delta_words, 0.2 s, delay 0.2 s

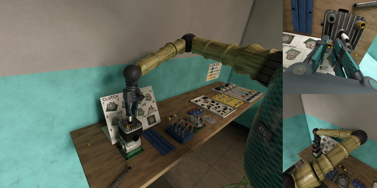R -40 412 636, -1 100 0, -86 0 -51, 18. Base. Camera 642, 2 41 91, 100 -4 0

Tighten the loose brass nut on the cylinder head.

R right 0 ccw 47 B500500500
